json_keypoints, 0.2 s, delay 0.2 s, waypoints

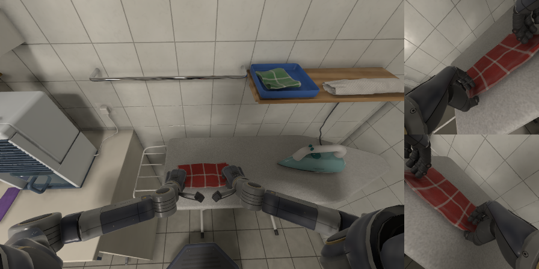R 403 -134 900, 12 2 -99, 98 15 12, 25, tips 15 27 125, 21 66 125, 4 66 125, -13 67 121, -27 68 109. L 402 62 900, 11 -1 -99, -98 13 -11, 24, tips 15 -27 124, 21 -67 125, 4 -67 126, -13 -67 121, -28 -69 109. Base. Camera 109 -5 1586, 64 -4 -77, -7 -100 0
{"right": {"points": [388.9, -135.7, 1019.5, 381.6, -137.1, 897.7, 425.4, -130.5, 903.1], "thumb": [15.1, 26.8, 124.6], "index": [21.0, 66.3, 125.4], "middle": [3.9, 66.4, 125.5], "ring": [-12.5, 67.2, 121.4], "little": [-27.4, 68.4, 109.1]}, "left": {"points": [388.3, 64.2, 1019.6, 379.9, 65.4, 897.9, 423.7, 59.6, 902.9], "thumb": [14.9, -27.1, 124.1], "index": [20.9, -66.6, 125.3], "middle": [4.0, -66.6, 125.6], "ring": [-12.6, -66.8, 121.2], "little": [-27.7, -69.0, 109.0]}, "base": [0.0, 0.0, 0.000]}

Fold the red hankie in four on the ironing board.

{"right": {"points": [388.3, -134.6, 1020.1, 372.0, -137.4, 899.2, 415.6, -130.8, 901.2], "thumb": [14.9, 26.4, 124.4], "middle": [3.9, 67.4, 125.5], "ring": [-12.6, 67.3, 121.4], "little": [-28.0, 69.0, 109.4]}, "left": {"points": [387.4, 62.5, 1020.3, 369.7, 65.2, 899.5, 414.3, 59.3, 901.2], "thumb": [14.6, -26.7, 124.1], "index": [21.0, -67.4, 125.2], "middle": [4.1, -66.7, 125.5], "ring": [-12.6, -67.0, 121.2], "little": [-27.7, -69.2, 108.9]}, "base": [0.1, -0.8, -0.001]}
